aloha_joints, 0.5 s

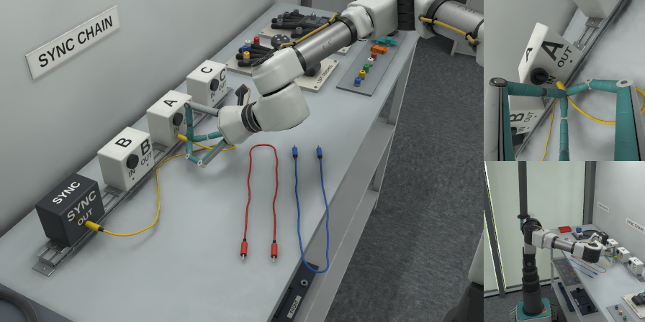R joints 88 41 -99 111 -156 61 82, 693 -78 32, 82 13 -56, -55 -9 -83, 1, tips 0 -3 163, 8 5 166, -8 4 167. Torso joints 318. Base. Camera 90 590 714, 42 -64 -64, -83 -55 0
[1.531, 0.724, -1.730, 1.938, -2.721, 1.062, 1.438, 0.01, 0.000, -0.003, 0.163, 0.008, 0.005, 0.166, -0.008, 0.004, 0.167, 0.318, 0.000, 0.000, 0.000]

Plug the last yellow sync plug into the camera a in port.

[1.534, 0.691, -1.725, 1.844, -2.694, 1.011, 1.402, 0.00, 0.000, -0.004, 0.166, 0.002, 0.001, 0.165, -0.001, 0.000, 0.165, 0.317, 0.000, 0.000, 0.000]
